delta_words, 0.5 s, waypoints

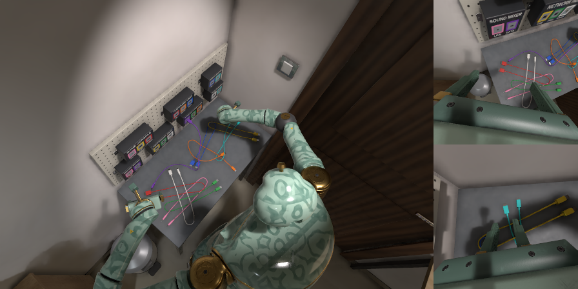R 203 1211 783, 24 87 44, 88 0 -47, 30. L -176 1042 272, -16 87 47, 95 0 32, 110. Base. Camera 2103, 10 89 45, 99 -11 0

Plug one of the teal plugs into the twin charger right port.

R right 6 down 19 away 13 cw 1 L right 0 B500500500
